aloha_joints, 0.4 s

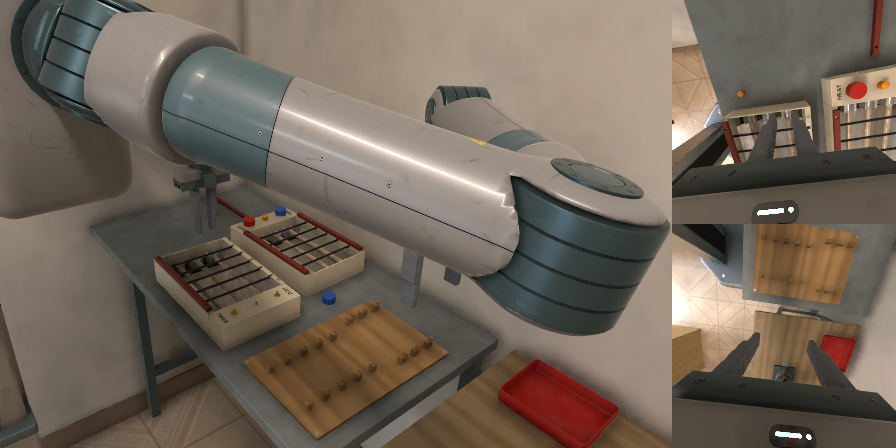R joints 63 72 -70 128 80 -91 -35, 444 -381 301, 0 0 -100, 100 0 0, 88. L joints 56 60 -93 118 -121 71 -26, 434 327 103, 0 0 -100, 100 1 0, 27. Torso joints 920. Base. Camera -103 -767 725, 60 66 -45, 76 -65 5
[0.980, 1.051, -1.622, 2.061, -2.119, 1.232, -0.449, 0.21, 1.094, 1.253, -1.214, 2.238, 1.393, -1.582, -0.611, 0.69, 0.920, 0.000, 0.000, 0.000]

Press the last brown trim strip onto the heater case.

[1.040, 1.067, -1.576, 1.744, -1.930, 1.159, -0.809, 0.21, 1.094, 1.253, -1.214, 2.239, 1.393, -1.582, -0.611, 0.69, 0.920, 0.000, 0.000, 0.000]
